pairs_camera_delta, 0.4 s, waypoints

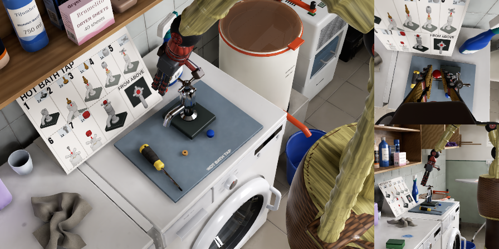R -72 -121 1441, -26 41 88, 58 -66 48, 24. Camera 1296, -5 -61 -79

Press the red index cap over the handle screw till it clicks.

position x=+66 y=-39 z=+5 rotation rx=+0.3 ry=+4.6 rz=+4.9 grip=-23
